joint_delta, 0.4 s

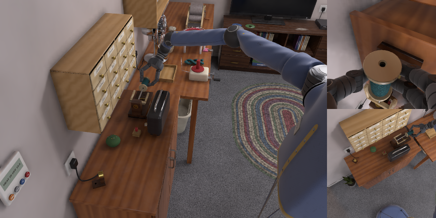R joints 90 50 -114 43 -42 59 -93, 1001 -606 97, 30 67 -68, -85 -13 -50, 34, tips 0 -29 176, 15 27 178, -15 27 178. Torso joints 695. Camera 424 762 1074, 24 -73 -63, -95 -32 0

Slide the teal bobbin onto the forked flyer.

R498514523546501466514485t500520493i500487496m500484495
